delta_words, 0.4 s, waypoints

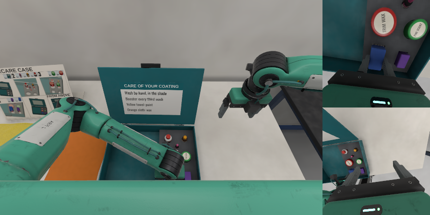R 272 466 300, 0 100 1, 100 0 0, 100. L 31 717 136, 0 100 0, 100 0 -2, 39. Base. Head 0 54. Camera 788, 0 82 58, 100 0 0

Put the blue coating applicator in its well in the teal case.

R right 0 L down 11 away 1 close 8 B500500500
